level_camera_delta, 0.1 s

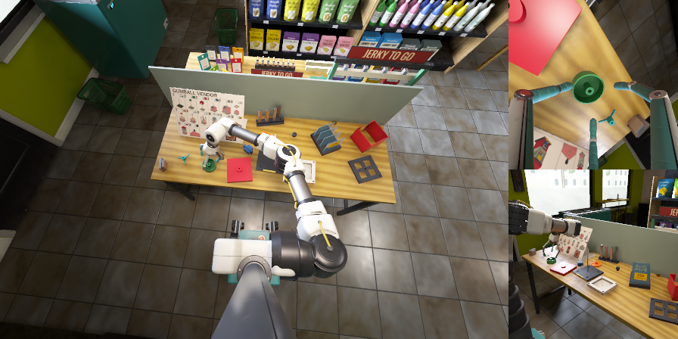R -278 1047 457, -32 94 -8, -92 -33 -21, 95, tips 0 -54 199, 46 27 199, -47 27 199. Base. Camera 1128, 0 93 36, 100 0 0

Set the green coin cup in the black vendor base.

R497531501500500500501t500500500i500500500m499500499 B500500500
